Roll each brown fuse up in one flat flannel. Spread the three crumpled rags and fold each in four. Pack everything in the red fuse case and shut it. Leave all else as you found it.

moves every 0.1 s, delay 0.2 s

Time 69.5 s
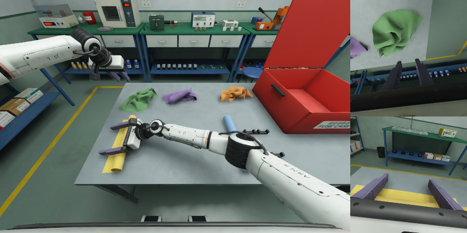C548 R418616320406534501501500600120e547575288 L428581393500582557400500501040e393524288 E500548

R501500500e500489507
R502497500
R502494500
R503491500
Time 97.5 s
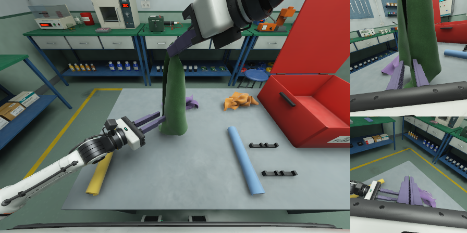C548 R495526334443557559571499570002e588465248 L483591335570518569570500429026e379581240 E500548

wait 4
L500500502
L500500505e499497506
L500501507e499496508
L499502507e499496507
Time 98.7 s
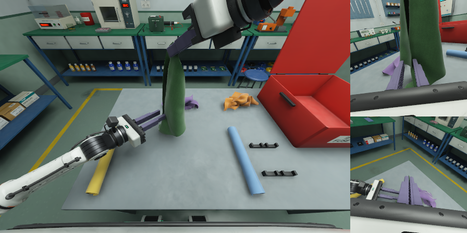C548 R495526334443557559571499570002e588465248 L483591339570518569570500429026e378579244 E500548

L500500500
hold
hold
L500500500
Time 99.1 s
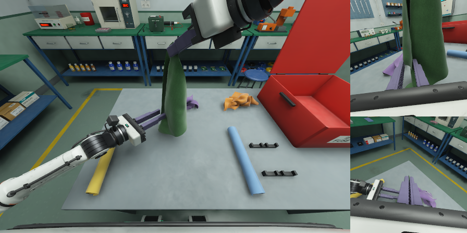C548 R495526334443557559571499570002e588465248 L483591339570518569570500429026e378579244 E500548

hold
hold
hold
hold
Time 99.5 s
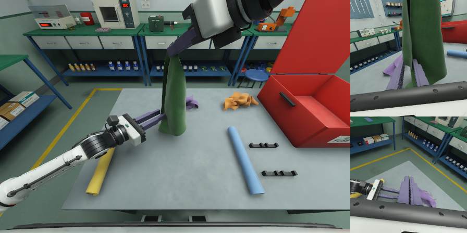C548 R495526334443557559571499570002e588465248 L483591339570518569570500429026e378579244 E500548

hold
hold
hold
hold
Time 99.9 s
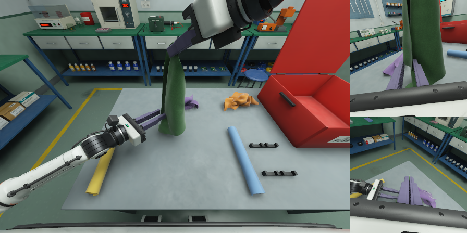C548 R495526334443557559571499570002e588465248 L483591339570518569570500429026e378579244 E500548

hold
hold
hold
hold
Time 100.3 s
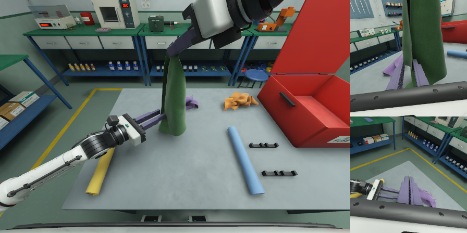C548 R495526334443557559571499570002e588465248 L483591339570518569570500429026e378579244 E500548

hold
hold
L502500498500500500488
L504500496500500500474
L504500496
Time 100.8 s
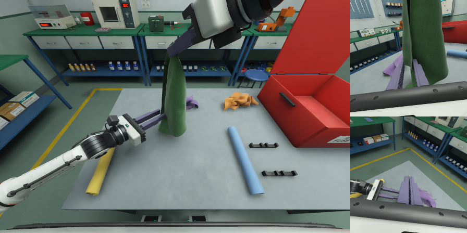C548 R495526334443557559571499570002e588465248 L483592339570518569570500429026e379579244 E500548

L503500496
L502500498
hold
hold
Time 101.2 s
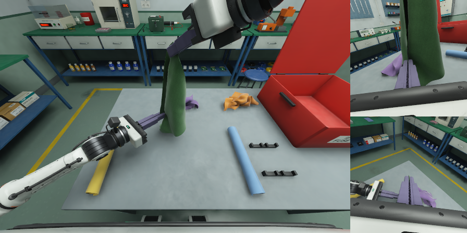C548 R495526334443557559571499570002e588465248 L485592338570518569570500429002e379581243 E500548

hold
hold
hold
hold
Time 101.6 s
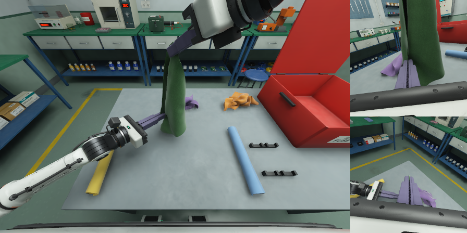C548 R495526334443557559571499570002e588465248 L485592338570518569570500429002e379581243 E500548

hold
hold
hold
hold
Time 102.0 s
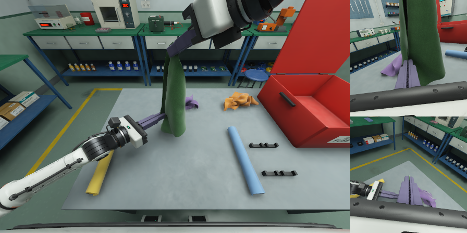C548 R495526334443557559571499570002e588465248 L485592338570518569570500429002e379581243 E500548

hold
hold
R501501499499498500500 L495496498500503502500
R502501498499496500500 L489492496499506505500
R503502497499495500500e522518514 L485490496498508507500
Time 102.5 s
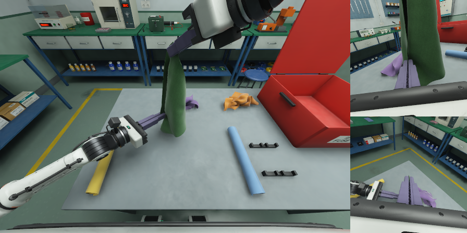C548 R495526334442557558571499571002e590466249 L485591337571518569570500428002e378578244 E500548

R503502496499495500500 L483490496498508507500
R503502497499496500500 L486492496498506505500
R502501498499496500500 L490495497499505503500
R501500499500497500500 L492496499499503503500
